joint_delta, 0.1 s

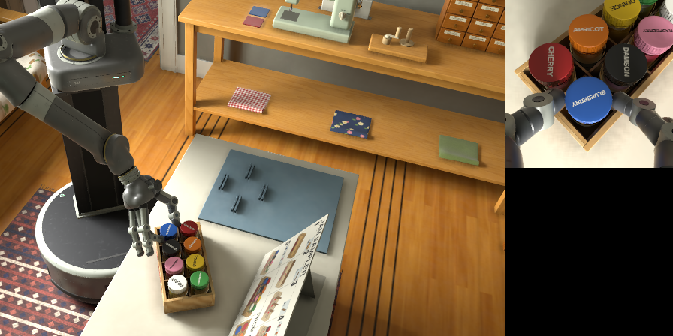R joints 45 71 49 123 21 -31 17, 617 124 866, 55 40 -73, 58 -81 0, 49, tips 0 -37 176, 30 100 175, 0 35 178, -30 94 177. Torso joints 854. Base. Camera 1603 -92 2087, -65 31 -69, 35 93 8

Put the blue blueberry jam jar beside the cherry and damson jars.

R500500500500500500500510t500495500i500511493m500506500r500514493
